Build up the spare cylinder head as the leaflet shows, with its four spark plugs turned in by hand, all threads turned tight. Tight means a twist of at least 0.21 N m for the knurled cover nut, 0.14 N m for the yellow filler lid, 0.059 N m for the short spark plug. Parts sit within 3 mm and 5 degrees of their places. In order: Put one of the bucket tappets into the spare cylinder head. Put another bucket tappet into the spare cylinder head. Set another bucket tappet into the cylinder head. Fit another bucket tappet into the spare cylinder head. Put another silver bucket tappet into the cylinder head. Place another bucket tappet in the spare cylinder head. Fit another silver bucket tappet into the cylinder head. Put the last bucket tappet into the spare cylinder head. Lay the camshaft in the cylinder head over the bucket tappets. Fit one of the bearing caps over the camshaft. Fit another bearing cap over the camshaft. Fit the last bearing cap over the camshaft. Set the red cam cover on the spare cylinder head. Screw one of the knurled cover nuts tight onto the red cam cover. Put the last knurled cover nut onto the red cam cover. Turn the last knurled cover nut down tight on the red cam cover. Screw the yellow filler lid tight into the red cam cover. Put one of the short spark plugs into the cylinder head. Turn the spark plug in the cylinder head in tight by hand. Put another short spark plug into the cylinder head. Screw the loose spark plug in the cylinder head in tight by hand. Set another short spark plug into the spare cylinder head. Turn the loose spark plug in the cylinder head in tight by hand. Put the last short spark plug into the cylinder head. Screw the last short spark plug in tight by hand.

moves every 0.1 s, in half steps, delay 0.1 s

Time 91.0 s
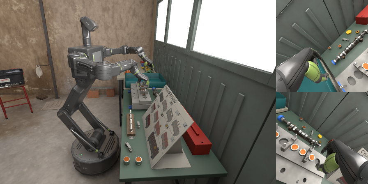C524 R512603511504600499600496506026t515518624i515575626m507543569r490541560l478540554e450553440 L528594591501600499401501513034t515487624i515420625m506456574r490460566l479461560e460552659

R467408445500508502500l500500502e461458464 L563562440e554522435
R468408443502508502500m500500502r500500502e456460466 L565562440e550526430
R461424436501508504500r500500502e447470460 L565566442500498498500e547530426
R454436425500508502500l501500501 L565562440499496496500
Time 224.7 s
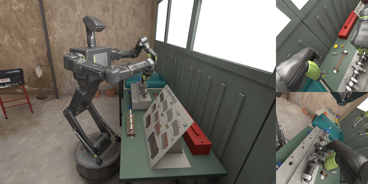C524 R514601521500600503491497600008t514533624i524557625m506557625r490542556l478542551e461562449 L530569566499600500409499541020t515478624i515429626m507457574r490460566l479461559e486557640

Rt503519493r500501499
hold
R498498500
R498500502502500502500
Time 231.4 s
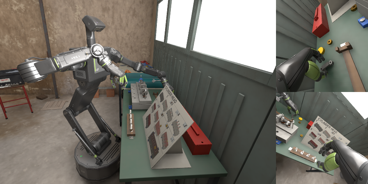C524 R472574436501600501600499495025t515527624i524567626m506567625r490540566l479539560e382546402 L570640539517598505458503591036t515479624i524428625m506428625r490460566l479461560e499588611

R469478438498536500500
R467478440498534502500
R472482447500530502500
R478486461500524500500
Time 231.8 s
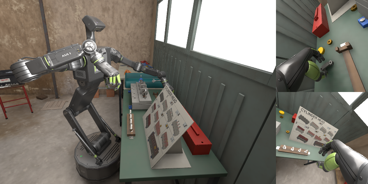C524 R465570422500600500595500468025t515527624i524567626m506567625r490540566l479539560e374547403 L570640539517598505458503591036t515479624i524428625m506428625r490460566l479461560e499588610

R487492480498512500500
R495496495
hold
R498498502500500500500
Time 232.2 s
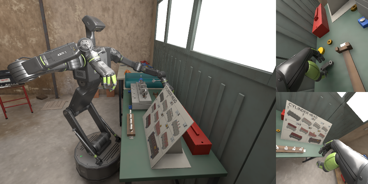C524 R462569416500600500591500458025t515527624i524567626m506567625r490540566l479539560e372547403 L570640539517598505458503591036t515479624i524428625m506428625r490460566l479461560e499588610

R498498502
hold
R499498504
hold
R501498504
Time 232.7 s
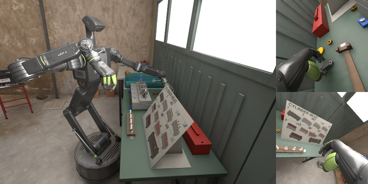C524 R462569417500600500591500458025t515527624i524567626m506567625r490540566l479539560e372547403 L570640539517598505458503591036t515479624i524428625m506428625r490460566l479461560e499588610

hold
L498496502
hold
L498500500t500495500i500504500m500504500
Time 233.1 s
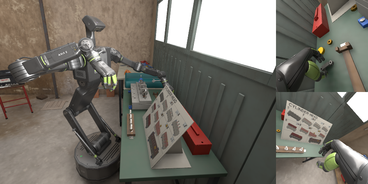C524 R463569417500600500591500458025t515527624i524567626m506567625r490540566l479539560e372547403 L570640539517598505458503591036t515479624i524428625m506428625r490460566l479461560e499588611

L498504498
L496508499i500504500m500504500
L498514498t500496500i500504500m500505500
L498512500i500504500
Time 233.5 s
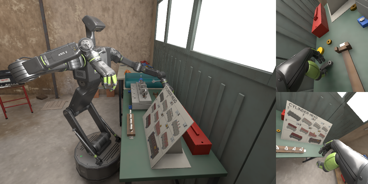C524 R463569417500600500591500458025t515527624i524567626m506567625r490540566l479539560e372547403 L570641538517598505458503591028t515475624i524432625m506431625r490460566l479461560e498588610

Lt500497500i500504500m500504500
Lt500497500i500505500m500505500
L498498500t500496500i500505500
Li500505500m500505500
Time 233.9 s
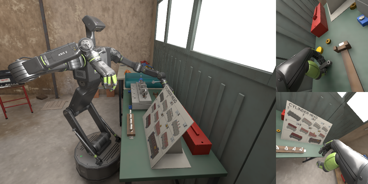C524 R463569417500600500591500458025t515527624i524567626m506567625r490540566l479539560e372547403 L570642538517598505458503591018t515471624i524437625m506437625r490460566l479461560e498589610

Lt500496500i500505500m500505500
Lt500496500i500505500m500505500
Lt500501500i500505500m500502500
L498496502t500496499i499502499m500502499
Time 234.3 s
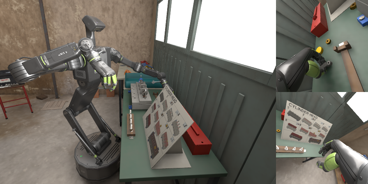C524 R463569417500600500591500458025t515527624i524567626m506567625r490540566l479539560e372547403 L570643538517598505458503591011t515468625i524442626m506442626r490460566l479461560e498589610

L498494502t501487496i499504498m499505497r500500497l500500498
L498480502500502500500t502479493i498506497m499507496l501500497
L498456500t502480493i498508497m499508496r500500497
L494434499500508500500t502481493i498510496m500509496r500500497l501499497
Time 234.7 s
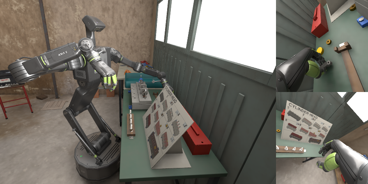C524 R463569417500600500591500458025t515527624i524567626m506567625r490540566l479539560e372547403 L570640538517598505459503591009t515466624i524442625m506442625r490460564l479461558e498588610

L486416498500518500500r500500497
L477408497498526500500l500500498
L475406495498530500500r500500497l500500498
L475408495500532500500e516462502
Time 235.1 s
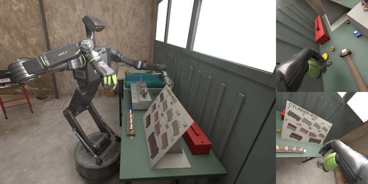C524 R463569417500600500591500458025t515527624i524567626m506567625r490540566l479539560e372547403 L566622537518598502472504596009t515466624i524443625m507442625r490460561l479460555e500583613

L477408495500532500500
L475410495500532502500r500499498l500499498
L475408493500532502500
L477416495500530500500
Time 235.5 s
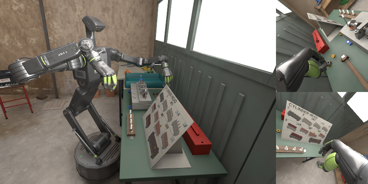C524 R463569417500600500591500458025t515527624i524567626m506567625r490540566l479539560e372547403 L561602536518598497496503600009t515466624i524443625m507442625r490460558l479459553e503575613

L479430497500526500500r499499499l500499498
L486452498500516500500
L494478501
L498494502500502502500r500499499
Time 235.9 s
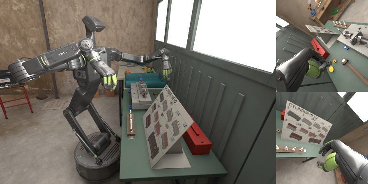C524 R463569417500600500591500458025t515527624i524567626m506567625r490540566l479539560e372547403 L558590535517598495512503599009t515466624i524443625m507442625r490459557l478458551e506570610

L498498502
hold
B500499502
B501495508
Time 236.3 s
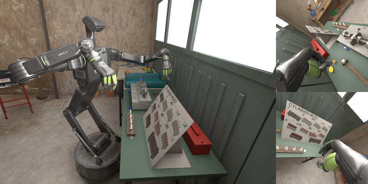C524 R463569417500600500591500458025t515527624i524567626m506567625r490540566l479539560e372547403 L558590535516598495513503599009t515466624i524443625m507442625r490458556l478458551e506569609

B503489518
B506484527
B508478536
B509473544
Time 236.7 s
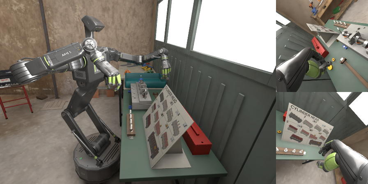C524 R469568416500600500593500464025t515527624i524567626m506567625r490540566l479539560e378547397 L557590540517598496506503600009t515466624i524443625m507442625r490458556l478458551e502569610

B510469552
B512466559
B514462565
R498498500 B515459570
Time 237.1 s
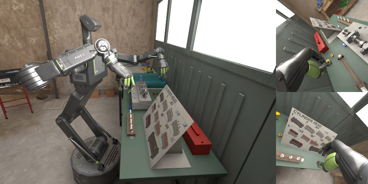C524 R487568413500600500598500480025t515527624i524567626m506567625r490540566l479539560e399547382 L553589550517598499490503599009t515466624i524443625m507442625r490458556l478458551e488569611

B516456574
B517454578
B517454579
B517453581
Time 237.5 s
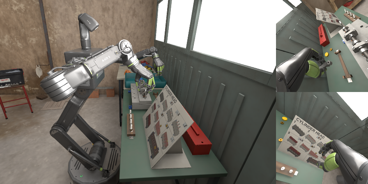C524 R512569415500600500600500503025t515527624i524567626m506567625r490540566l479539560e432547364 L545590563517598503467503595009t515466624i524443625m507442625r490458556l478458551e469569607

B518453581
B517454578
B517455577
B516456575
